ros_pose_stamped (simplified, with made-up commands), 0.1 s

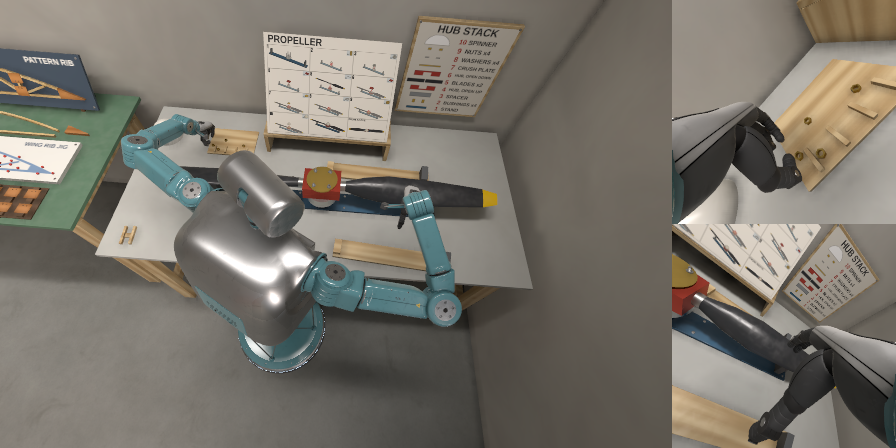R 451 -289 293, 0 0 -100, 97 26 0, 96, tips 15 -22 118, 21 115 118, 4 117 120. L 429 669 45, 0 -1 -100, -93 -37 1, 13, tips 17 -27 106, 17 -66 108, 7 -43 74. Base. Camera -155 -367 1199, 42 23 -88, 55 -83 4
right_pose: {position: {x: 0.4508, y: -0.2891, z: 0.2933}, orientation: {x: -0.609, y: -0.794, z: -0.001, w: 0.000}}
right_gripper: {position: 0.0960}
right_thumb: {thumb_x: 0.0148, thumb_y: -0.0224, thumb_z: 0.1179}
right_index: {index_x: 0.0210, index_y: 0.1155, index_z: 0.1184}
right_middle: {middle_x: 0.0041, middle_y: 0.1167, middle_z: 0.1196}
left_pose: {position: {x: 0.4288, y: 0.6687, z: 0.0446}, orientation: {x: 0.828, y: -0.560, z: 0.001, w: 0.004}}
left_gripper: {position: 0.0128}
left_thumb: {thumb_x: 0.0174, thumb_y: -0.0271, thumb_z: 0.1065}
left_index: {index_x: 0.0173, index_y: -0.0664, index_z: 0.1079}
left_middle: {middle_x: 0.0066, middle_y: -0.0434, middle_z: 0.0742}
base: {forward: 0.0000, left: 0.0000, turn_left: 0.000}

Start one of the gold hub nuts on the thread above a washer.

right_pose: {position: {x: 0.4507, y: -0.2893, z: 0.2933}, orientation: {x: -0.608, y: -0.794, z: -0.001, w: 0.000}}
right_thumb: {thumb_x: 0.0149, thumb_y: -0.0226, thumb_z: 0.1178}
left_pose: {position: {x: 0.4292, y: 0.6690, z: 0.0425}, orientation: {x: 0.830, y: -0.558, z: 0.002, w: 0.000}}
left_gripper: {position: 0.0130}
left_thumb: {thumb_x: 0.0167, thumb_y: -0.0271, thumb_z: 0.1065}
left_index: {index_x: 0.0171, index_y: -0.0664, index_z: 0.1078}
left_middle: {middle_x: 0.0066, middle_y: -0.0438, middle_z: 0.0739}
base: {forward: -0.0002, left: 0.0000, turn_left: 0.000}
